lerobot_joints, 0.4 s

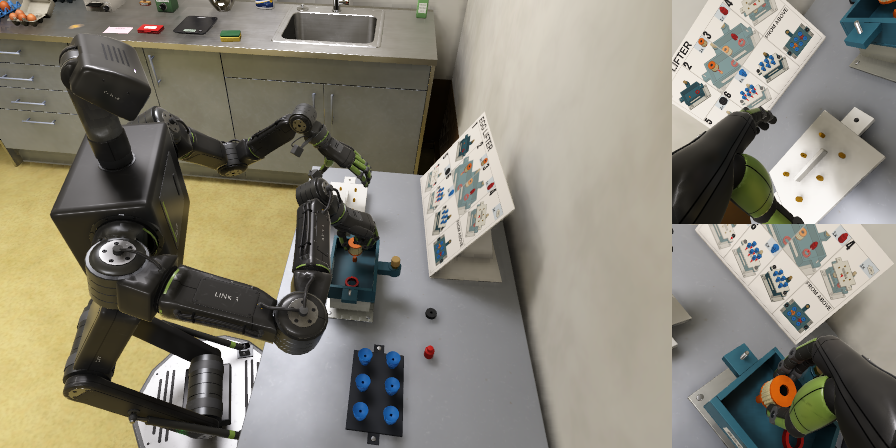R joints 75 21 -78 105 42 -90 75, 502 -8 119, 0 0 -100, 100 6 0, 27, tips 15 24 124, 24 66 125, 6 65 125, -10 43 56, -22 42 51. L joints 29 34 -9 111 43 -89 -7, 512 267 104, 9 8 -99, -88 47 -4, 96, tips 15 29 113, 21 -123 113, 4 -123 115, -13 -124 111, -29 -118 91. Torso joints 447. Base. Camera 329 -750 938, 11 70 -70, 99 -15 1
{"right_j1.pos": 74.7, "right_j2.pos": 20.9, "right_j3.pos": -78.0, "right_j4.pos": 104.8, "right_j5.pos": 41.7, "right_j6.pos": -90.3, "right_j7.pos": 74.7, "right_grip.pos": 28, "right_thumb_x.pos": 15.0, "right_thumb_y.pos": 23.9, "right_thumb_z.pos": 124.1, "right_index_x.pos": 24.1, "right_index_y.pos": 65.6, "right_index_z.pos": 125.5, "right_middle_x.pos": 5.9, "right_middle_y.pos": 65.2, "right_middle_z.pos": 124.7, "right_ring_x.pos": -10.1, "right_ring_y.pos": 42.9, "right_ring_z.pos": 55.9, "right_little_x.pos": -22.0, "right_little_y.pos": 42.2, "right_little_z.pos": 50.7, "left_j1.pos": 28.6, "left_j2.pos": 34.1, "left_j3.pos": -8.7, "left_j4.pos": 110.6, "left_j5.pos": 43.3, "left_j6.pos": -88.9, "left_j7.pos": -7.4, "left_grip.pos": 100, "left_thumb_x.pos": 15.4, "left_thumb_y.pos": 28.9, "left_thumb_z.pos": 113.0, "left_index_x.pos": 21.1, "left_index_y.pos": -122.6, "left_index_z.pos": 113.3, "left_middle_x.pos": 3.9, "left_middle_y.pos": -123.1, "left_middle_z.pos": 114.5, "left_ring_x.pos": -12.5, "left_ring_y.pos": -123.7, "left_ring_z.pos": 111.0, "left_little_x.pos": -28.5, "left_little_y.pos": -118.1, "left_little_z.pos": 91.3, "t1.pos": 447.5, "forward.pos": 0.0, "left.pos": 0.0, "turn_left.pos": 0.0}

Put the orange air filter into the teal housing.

{"right_j1.pos": 74.8, "right_j2.pos": 20.9, "right_j3.pos": -78.0, "right_j4.pos": 104.9, "right_j5.pos": 41.7, "right_j6.pos": -90.4, "right_j7.pos": 74.8, "right_grip.pos": 12, "right_thumb_x.pos": 16.9, "right_thumb_y.pos": 45.7, "right_thumb_z.pos": 118.2, "right_index_x.pos": 22.3, "right_index_y.pos": 53.9, "right_index_z.pos": 121.8, "right_middle_x.pos": 6.2, "right_middle_y.pos": 56.9, "right_middle_z.pos": 121.7, "right_ring_x.pos": -10.2, "right_ring_y.pos": 43.2, "right_ring_z.pos": 55.9, "right_little_x.pos": -21.7, "right_little_y.pos": 42.2, "right_little_z.pos": 50.6, "left_j1.pos": 28.9, "left_j2.pos": 29.6, "left_j3.pos": -10.5, "left_j4.pos": 105.5, "left_j5.pos": 36.8, "left_j6.pos": -88.3, "left_j7.pos": 1.3, "left_grip.pos": 100, "left_thumb_x.pos": 15.5, "left_thumb_y.pos": 28.8, "left_thumb_z.pos": 113.0, "left_index_x.pos": 21.0, "left_index_y.pos": -123.1, "left_index_z.pos": 113.2, "left_middle_x.pos": 3.9, "left_middle_y.pos": -123.5, "left_middle_z.pos": 114.3, "left_ring_x.pos": -12.6, "left_ring_y.pos": -123.0, "left_ring_z.pos": 110.4, "left_little_x.pos": -29.0, "left_little_y.pos": -119.9, "left_little_z.pos": 89.3, "t1.pos": 447.5, "forward.pos": 0.0, "left.pos": -0.3, "turn_left.pos": 0.0}
